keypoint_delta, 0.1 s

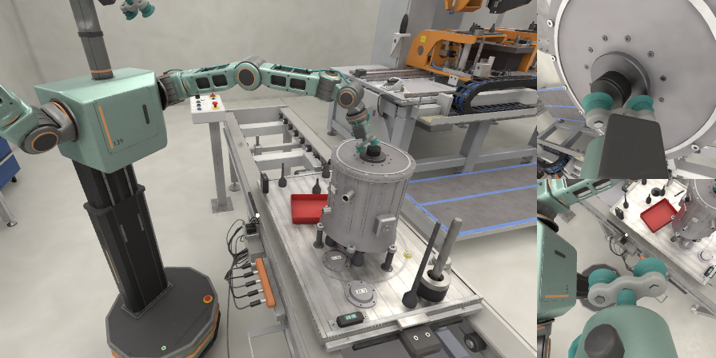R -277 20 732, 34 75 57, 91 -11 -40, 40. L 325 420 883, 39 91 -16, -84 42 34, 40. Camera 830, 0 51 86, 100 1 0

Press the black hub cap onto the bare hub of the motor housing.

R508501498498501500498501500 L504507499498502501498503501
